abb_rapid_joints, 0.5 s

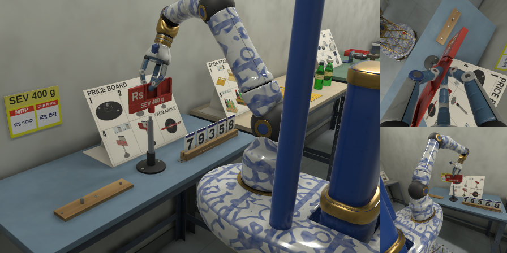R joints -2 31 -28 78 38 88 -33, 548 -36 307, -2 46 -89, 100 4 0, 0, tips 0 -9 146, 5 5 146, -6 4 145. Torso joints 534. Base. Camera -352 843 664, 59 -72 -37, -77 -64 2
MoveAbsJ [-1.5,31.2,-28.2,78.2,38.2,88.5,-33.1], vmax, fine, tool0;
g_MoveTo 0.0;
Set_thumb [0.0,-9.1,146.1];
Set_index [4.8,4.6,145.6];
Set_middle [-5.9,4.4,145.1];
Set_torso [533.6];
Set_base [0.0,0.0,0.0];

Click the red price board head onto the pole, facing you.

MoveAbsJ [-1.3,32.2,-27.9,78.5,39.2,87.8,-32.5], vmax, fine, tool0;
g_MoveTo 18.4;
Set_thumb [0.0,12.2,132.7];
Set_index [-18.7,-10.1,125.7];
Set_middle [16.0,-10.0,126.2];
Set_base [0.1,0.0,0.0];
